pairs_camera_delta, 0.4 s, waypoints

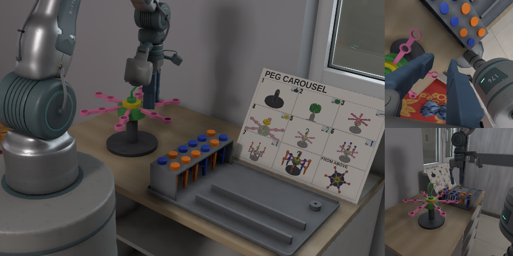R -120 -67 1509, -6 93 36, -17 34 -92, 33. Base. Camera 835, 3 -90 -44

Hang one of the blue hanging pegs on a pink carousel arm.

position x=+39 y=+125 z=-50 rotation rx=-2.8 ry=-17.5 rz=-8.7
